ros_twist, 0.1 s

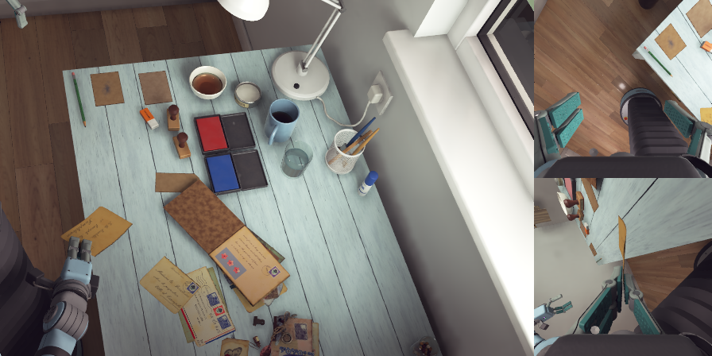R 252 -213 88, 69 48 -54, -61 -3 -79, 2. L 553 212 261, 0 0 -100, 0 -100 0, 120. Camera -47 -608 1288, 49 10 -87, 48 -86 17

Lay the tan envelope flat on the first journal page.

right_twist: {linear: {x: 0.113, y: 0.004, z: 0.137}, angular: {x: 0.00, y: 0.00, z: 0.00}}
right_gripper: {position: 0.000}
left_twist: {linear: {x: 0.000, y: 0.000, z: 0.000}, angular: {x: 0.00, y: 0.00, z: 0.00}}
left_gripper: {position: 0.120}
